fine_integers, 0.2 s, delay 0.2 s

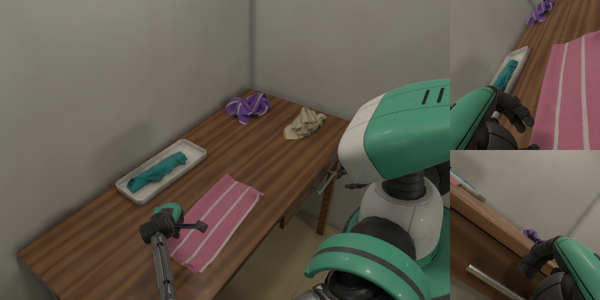R 260 -473 745, 68 -4 -74, 73 -4 68, 34, tips 15 22 125, 24 71 125, 6 72 125, -10 40 67, -21 39 60. L 566 139 888, 11 -14 -98, -56 81 -18, 22, tips 15 -28 124, 24 -66 125, 6 -66 126, -10 -40 66, -21 -39 60. Base. Camera 50 593 1708, 46 -63 -62, -83 -56 -4
26006,-47335,74452,18261,17332,6752,3430,1523,2217,12470,2361,7143,12547,615,7150,12509,-970,4001,6654,-2086,3924,5952,56554,13876,88793,-9092,29252,-2639,2229,1525,-2830,12438,2358,-6562,12541,633,-6555,12553,-982,-4024,6612,-2092,-3899,5983,0,0,0

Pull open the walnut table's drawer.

28734,-47706,72680,17940,16994,7045,3430,1549,2209,12483,2359,7161,12550,618,7146,12512,-975,4004,6671,-2061,3925,5952,56552,13854,88738,-9093,29255,-2639,2235,1517,-2785,12481,2345,-6630,12550,645,-6586,12601,-990,-4069,6597,-2077,-3958,5933,6,10,1
